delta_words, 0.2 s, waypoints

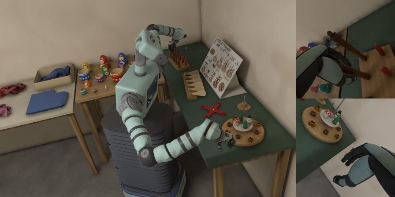R 217 954 885, 0 100 0, 91 0 41, 35, tips 12 15 104, 18 63 106, 4 63 105. L 55 979 2051, 2 100 -2, 73 -3 -69, 15, tips 13 -21 104, 18 -53 106, 3 -45 106. Base. Camera 1897, -9 57 82, 99 16 0

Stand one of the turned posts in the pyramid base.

R right 0 close 1t500500500i500500500m500500500 L right 0 close 15t500491498i499506498m500500498 B500500500
